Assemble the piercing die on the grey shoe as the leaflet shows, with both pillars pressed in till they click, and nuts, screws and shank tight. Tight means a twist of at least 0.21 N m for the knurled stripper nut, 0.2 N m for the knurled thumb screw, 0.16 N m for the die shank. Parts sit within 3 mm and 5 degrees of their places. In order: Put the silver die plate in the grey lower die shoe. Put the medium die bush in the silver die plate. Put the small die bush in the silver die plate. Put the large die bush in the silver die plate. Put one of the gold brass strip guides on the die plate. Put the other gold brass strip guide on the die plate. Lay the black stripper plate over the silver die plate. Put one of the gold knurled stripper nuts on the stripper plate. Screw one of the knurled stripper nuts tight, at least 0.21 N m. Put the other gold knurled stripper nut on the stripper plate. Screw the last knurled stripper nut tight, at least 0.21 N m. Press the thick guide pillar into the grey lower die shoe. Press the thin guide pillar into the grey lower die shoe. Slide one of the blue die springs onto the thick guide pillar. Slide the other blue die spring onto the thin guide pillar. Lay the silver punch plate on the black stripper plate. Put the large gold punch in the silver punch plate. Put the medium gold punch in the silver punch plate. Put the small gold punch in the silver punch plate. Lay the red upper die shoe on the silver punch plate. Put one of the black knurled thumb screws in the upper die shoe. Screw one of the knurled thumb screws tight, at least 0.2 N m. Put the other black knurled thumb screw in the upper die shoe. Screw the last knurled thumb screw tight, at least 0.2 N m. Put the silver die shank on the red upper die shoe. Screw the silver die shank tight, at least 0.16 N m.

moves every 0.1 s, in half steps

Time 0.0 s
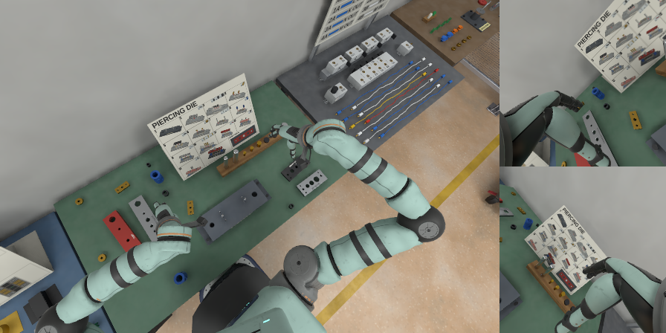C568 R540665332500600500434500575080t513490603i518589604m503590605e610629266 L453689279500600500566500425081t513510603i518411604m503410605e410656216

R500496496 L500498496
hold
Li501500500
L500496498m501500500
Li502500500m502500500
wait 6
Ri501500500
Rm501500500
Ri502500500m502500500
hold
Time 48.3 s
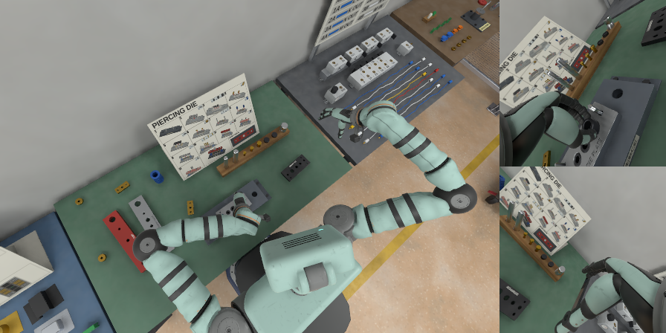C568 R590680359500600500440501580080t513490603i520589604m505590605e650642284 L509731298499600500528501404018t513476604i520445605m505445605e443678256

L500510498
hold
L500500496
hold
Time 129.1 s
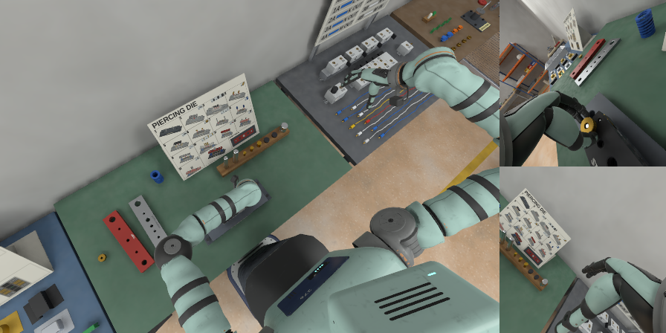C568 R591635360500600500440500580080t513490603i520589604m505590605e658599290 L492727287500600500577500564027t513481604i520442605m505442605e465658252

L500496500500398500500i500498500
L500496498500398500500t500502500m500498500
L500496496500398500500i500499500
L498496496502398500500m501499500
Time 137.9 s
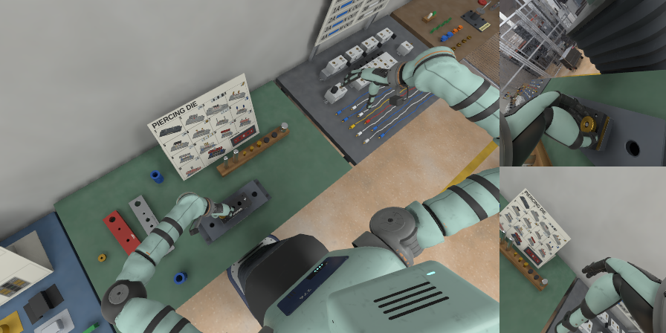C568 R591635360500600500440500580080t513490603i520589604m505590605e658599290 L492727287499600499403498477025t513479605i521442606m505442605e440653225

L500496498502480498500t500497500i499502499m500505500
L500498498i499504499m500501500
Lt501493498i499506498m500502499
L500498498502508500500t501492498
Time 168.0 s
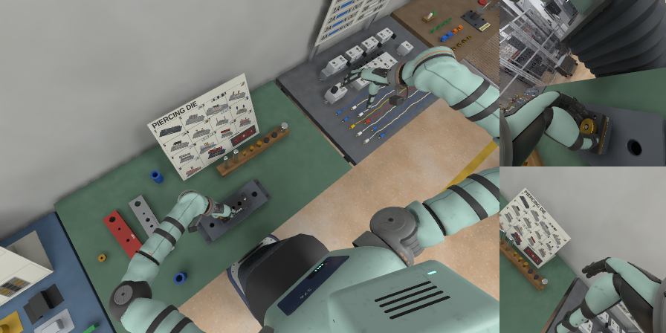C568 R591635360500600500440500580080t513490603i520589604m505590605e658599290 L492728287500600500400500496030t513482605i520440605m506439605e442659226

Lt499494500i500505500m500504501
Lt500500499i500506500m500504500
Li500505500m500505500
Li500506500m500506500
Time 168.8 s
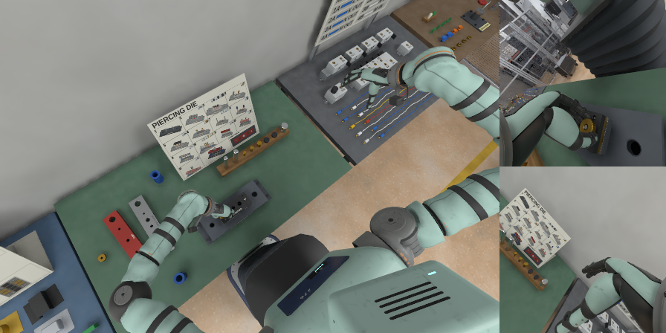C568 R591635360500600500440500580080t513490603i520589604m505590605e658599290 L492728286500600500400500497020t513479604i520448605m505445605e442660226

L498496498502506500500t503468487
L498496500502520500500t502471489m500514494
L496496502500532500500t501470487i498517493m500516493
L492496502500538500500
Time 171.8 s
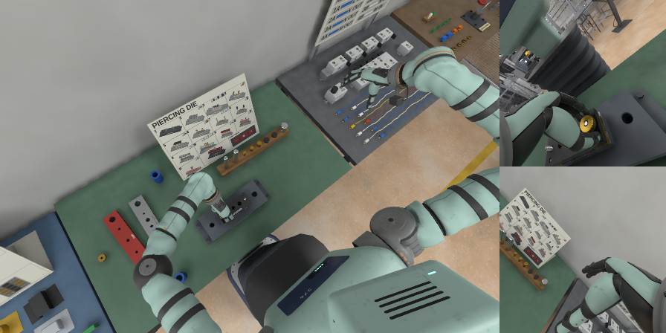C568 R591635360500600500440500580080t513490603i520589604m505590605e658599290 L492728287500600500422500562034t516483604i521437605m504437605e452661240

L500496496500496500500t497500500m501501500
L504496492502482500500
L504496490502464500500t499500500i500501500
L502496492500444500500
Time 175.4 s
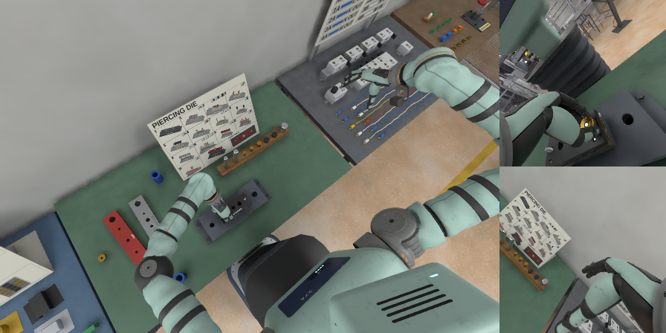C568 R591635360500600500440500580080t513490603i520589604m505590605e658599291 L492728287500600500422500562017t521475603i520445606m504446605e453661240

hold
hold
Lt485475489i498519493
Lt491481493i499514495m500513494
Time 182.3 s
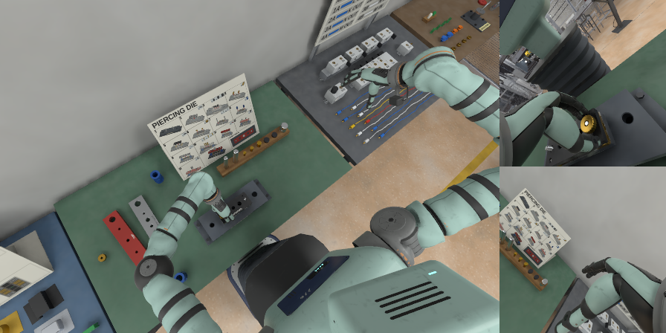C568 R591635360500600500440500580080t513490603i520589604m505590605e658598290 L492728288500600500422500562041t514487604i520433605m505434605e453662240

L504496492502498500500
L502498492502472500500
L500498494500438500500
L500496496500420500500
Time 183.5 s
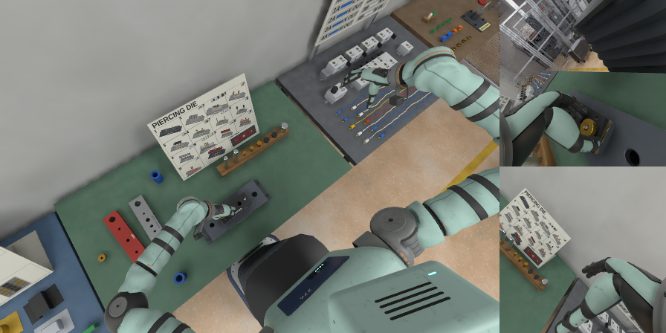C568 R591635360500600500440500580080t513490603i520589604m505590605e658599290 L492728287500600501404500472041t513487605i520434605m505434605e440662220

hold
L498498496
L498498496
L498498496
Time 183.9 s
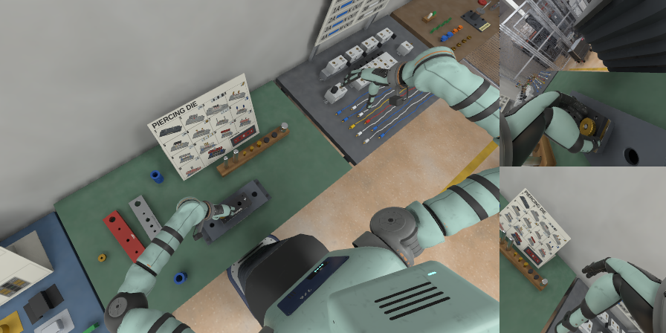C568 R591635360500600500440500580080t513490603i520589604m505590605e658599290 L492728287500600500404500472041t513487605i520434605m505434605e440662220

hold
hold
L500490498
L500482498
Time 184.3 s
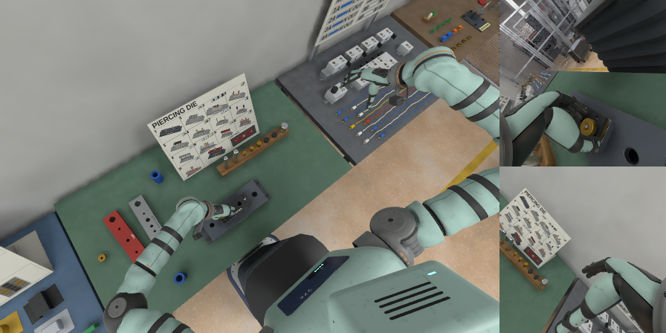C568 R591635360500600500440500580080t513490603i520589604m505590605e658599290 L492727287500600500404500472041t513487605i520434605m505434605e440662219

L500478496
L500480496
hold
hold
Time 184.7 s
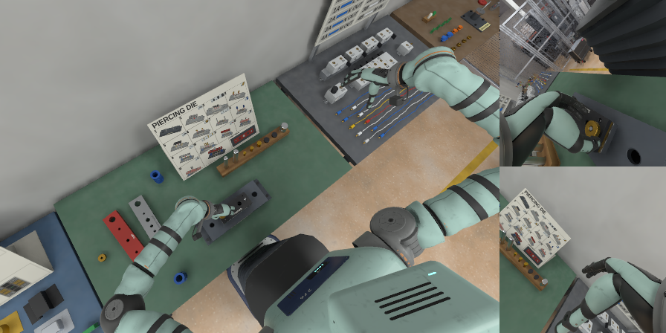C568 R591635360500600500440500580080t513490603i520589604m505590605e658599290 L492724286500600500404500472041t513487605i520434605m505434605e439660219

hold
hold
hold
L502496498
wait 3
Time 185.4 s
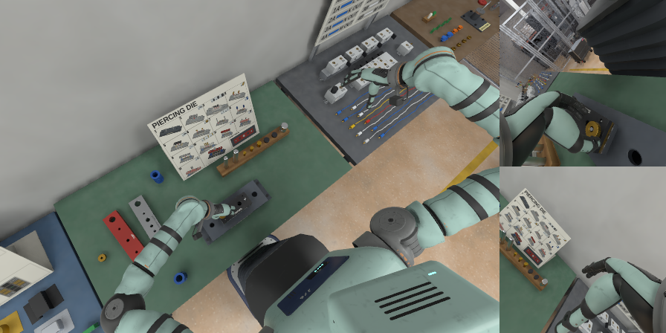C568 R591635360500600500440500580080t513490603i520589604m505590605e658599290 L492724286500600500404500472041t513487605i520434605m505434605e439660219

Le502510498
Le506526492
Le510540486
Le510536488
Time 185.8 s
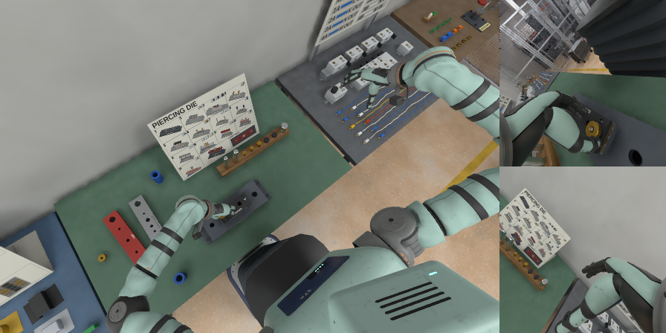C568 R591635360500600500440500580080t513490603i520589604m505590605e658598290 L492724286500600500404500472041t513487605i520434605m505434605e440665218

hold
hold
hold
L492482496500496500500t500501500m500499500
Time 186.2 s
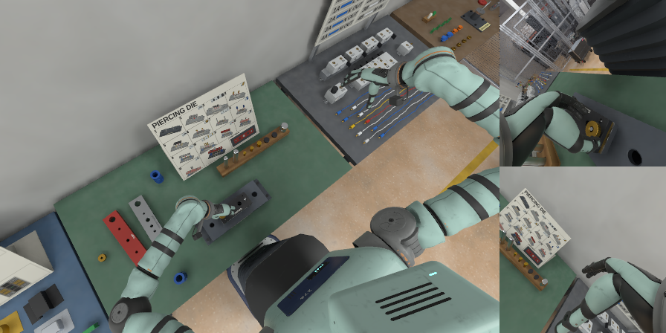C568 R591635360500600500440500580080t513490603i520589604m505590605e658598290 L492723286500600500404500472041t513487605i520434605m505434605e441667217

L478466490500490500500
L450460482500480500500
L426462473500472500500
L414472467500466500500
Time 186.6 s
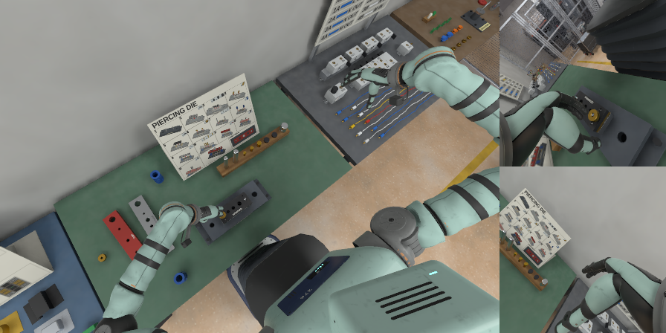C568 R591635360500600500440500580080t513490603i520589604m505590605e658598290 L480716283500600501410500456042t513488605i520434605m505433605e436661208

L408480467500464500500
L406486467500462500500
L408490467500462500500
L408492469500464500500
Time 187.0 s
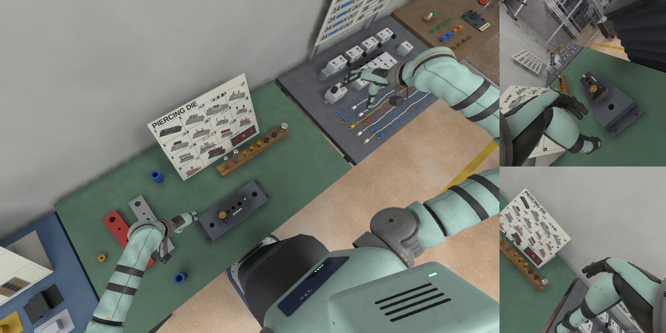C568 R591635360500600500440500580080t513490603i520589604m505590605e658598290 L459713276500600501427500432042t513488605i520434605m505433605e432655192

L408496469500464500500
L408500469500462500500
L408500467500462500500
L408502467500464502500
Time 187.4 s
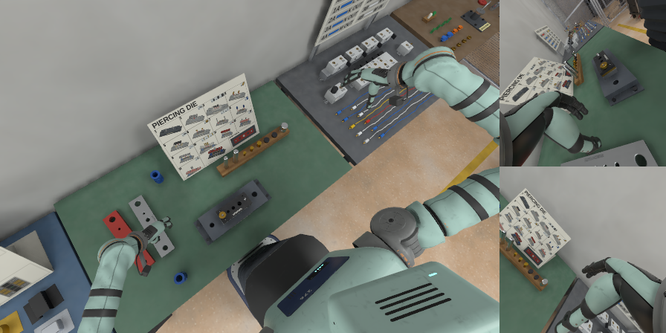C568 R591635360500600500440500580080t513490603i520589604m505590605e658598290 L439714269500600500449501414042t513488605i520434605m505433605e432652181

L410506469500464502500
L410508469500462500500
L408510467500462500500
L408512469500462502500
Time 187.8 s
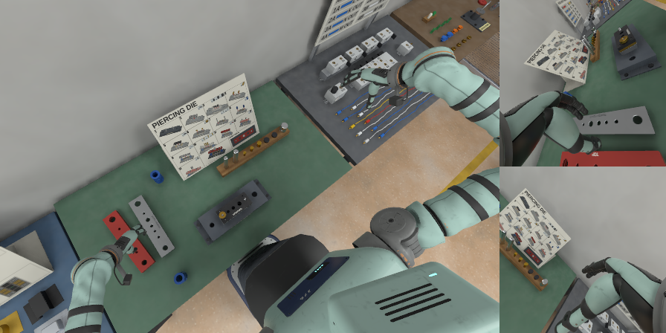C568 R591635360500600500440500580080t513490603i520589604m505590605e658598290 L418716262501600500475500403042t513488605i520434605m505433605e433650175

L408514469500462502500
L408518469500464502500e500502500
L410524469500464502500
L410530469500462502500
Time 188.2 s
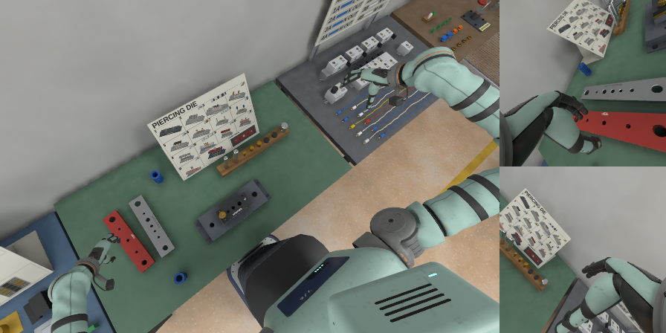C568 R591635360500600500440500580080t513490603i520589604m505590605e658598290 L398721255501600500503500400042t513488605i520434605m505433605e433651174

L410536469500462502500
L420546473500468502500
L434554477500474502500
L460550486498482502500
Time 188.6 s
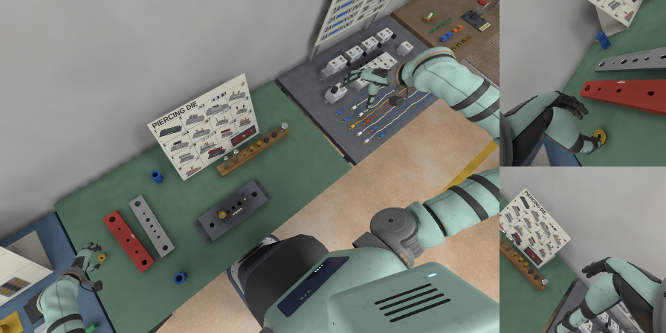C568 R591635360500600500440500580080t513490603i520589604m505590605e658598290 L381732250501600500526500403042t513488605i520434605m505433605e434660180

L482538494498490502500
L496520498
hold
L502498500
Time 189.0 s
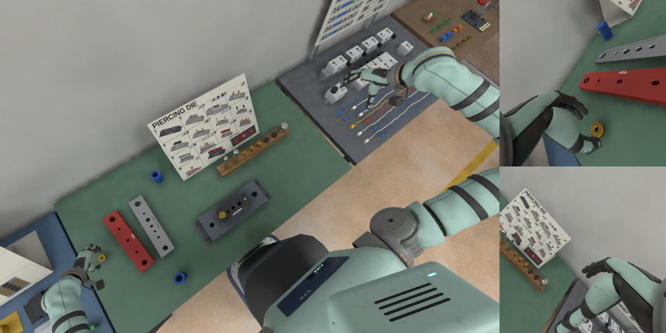C568 R591635360500600500440500580080t513490603i520589604m505590605e658598290 L380736249500600500528500404042t513488605i520434605m505433605e435663183

hold
hold
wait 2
L504496500
hold
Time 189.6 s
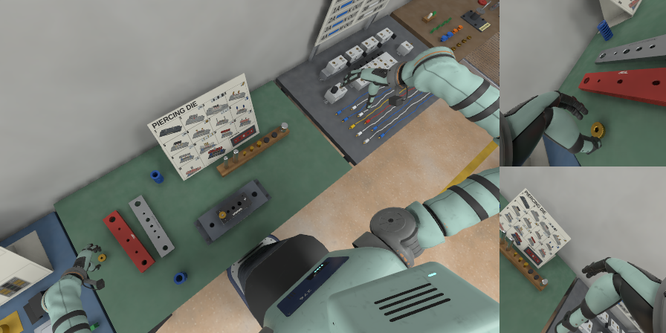C568 R591635360500600500440500580080t513490603i520589604m505590605e658598290 L380736250500600500528500404042t513488605i520434605m505433605e435663183

L502496500
hold
hold
hold
L500506498
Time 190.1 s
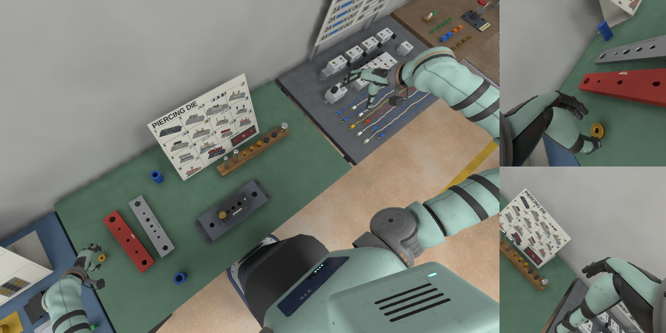C568 R591635360500600500440500580080t513490603i520589604m505590605e658598290 L380736250500600500528500404042t513488605i520434605m505433605e435663183

L498514498502500502500t500497500i500503500m500502500
L498524498i500501500m500501500
L500528498t500493499i500503500m500503500
L502524500t500499500i499500500m500500501
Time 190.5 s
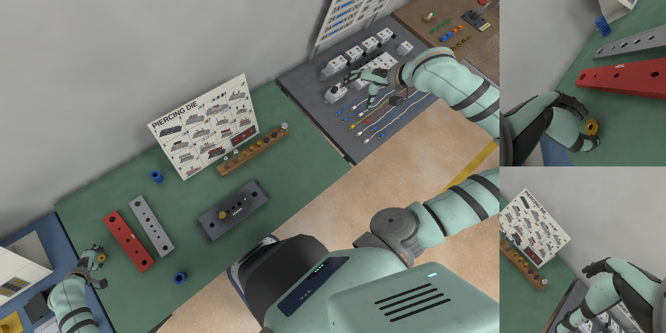C568 R591635360500600500440500580080t513490603i520589604m505590605e658598290 L380742250500600501528501404035t513484604i520436605m505435605e436668185

L502518500t500496499i500503500m500502500
L502508498t500501500i500501500
Lt500497500i500502500
Lt499501500i501500500m500501500
Lt499499500i500502500m500502500
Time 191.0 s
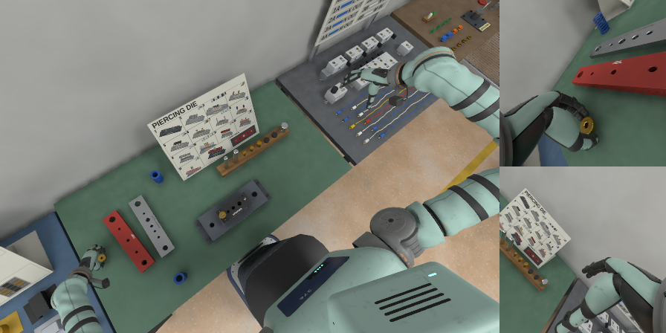C568 R591635360500600500440500580080t513490603i520589604m505590605e658598290 L380744250499600500528501404033t513482604i520438605m505437605e437670187

L500498500t500496500i500505500m500505500
Lt500496500
Lt500496500i500505500m500505500
L502496498t500496500i500505500m500504500
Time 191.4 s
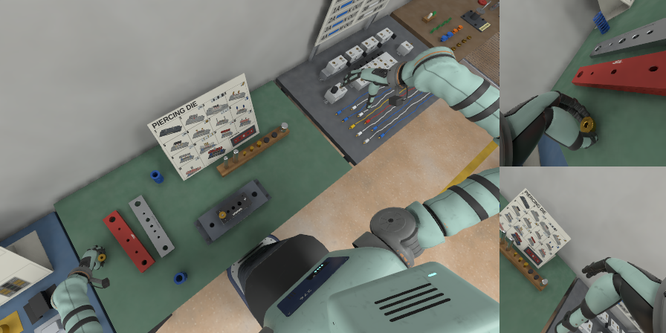C568 R591635360500600500440500580080t513490603i520589604m505590605e658598290 L379744250499600500528501404024t513479604i520443605m505442605e437670187

Lt500501500i500503500m500504500
Lt500499500i500501500m500501500
Lt500494499i499502499m500501499
Lt501489498i499504499m500502499
Lt501488497m500504498
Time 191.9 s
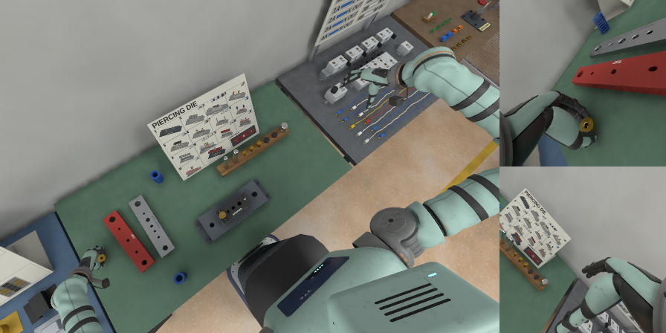C568 R591635360500600500440500580080t513490603i520589604m505590605e658598290 L380744250499600500528501404022t513478604i520444605m505443605e437670187

Lt501489497i499506498m500505498
Lm500506498
hold
hold
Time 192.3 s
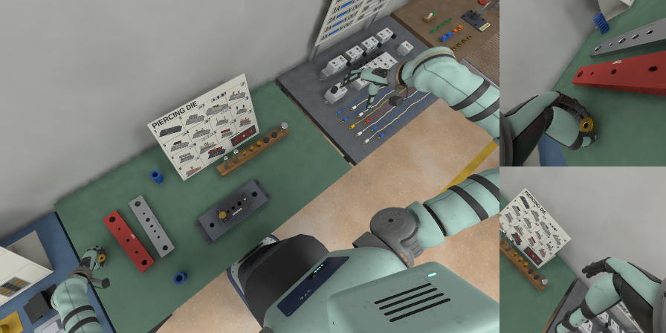C568 R591635360500600500440500580080t513490603i520589604m505590605e658598290 L380744250499600500528501404022t513478604i520444605m505444605e437670187

L502482500
L504464500500502500500
L514448504500504500500e486458474
L532436510500508500500
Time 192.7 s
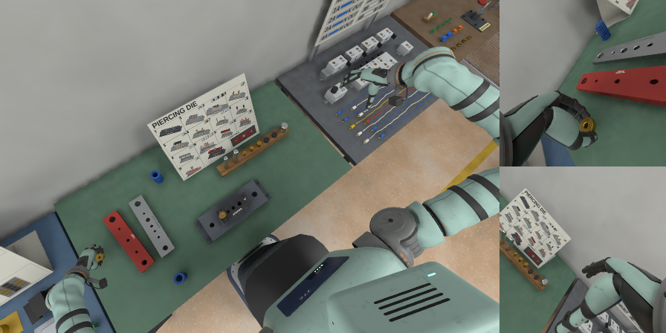C568 R591635360500600500440500580080t513490603i520589604m505590605e658598290 L382736251499600500526501403022t513478604i520445605m505444605e435665183

L554432516500516500500
L572436525500522498500
L582444531500524498500
L590450533500526498500
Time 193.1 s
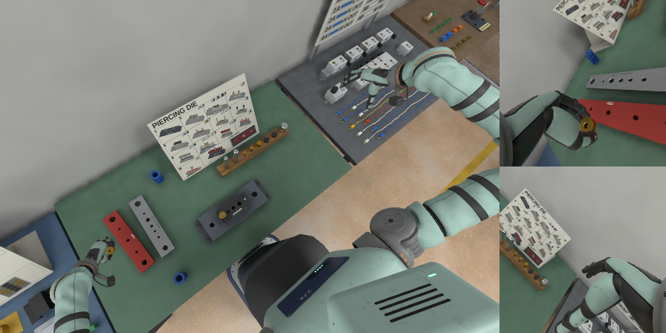C568 R591635360500600500440500580080t513490603i520589604m505590605e658598290 L397724257499600500510500401022t513478604i520445605m505444605e433654176

L592458535500528498500
L594466535500528498500
L596470535500528498500e496482508
L596472535500530498500e496486514
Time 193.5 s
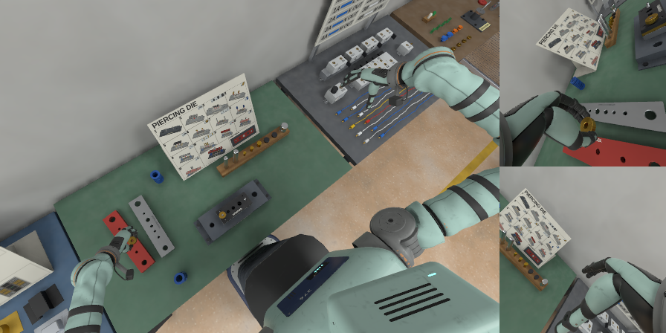C568 R591635360500600500440500580080t513490603i520589604m505590605e658599290 L417717264499600500490500401022t513478604i520445605m505444605e432649175

L596474537500530498500e496494520
L598478537500530498500
L598482537500528498500
L598482537500528500500
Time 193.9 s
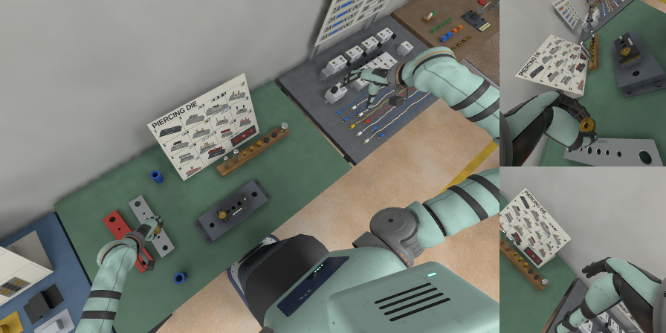C568 R591635360500600500440500580080t513490603i520589604m505590605e658599290 L438713273499600500468500405022t513478604i520445605m505444605e431648181

L598484537500530500500
L596486535500530498500
L596490535500528498500
L598492535502528498500
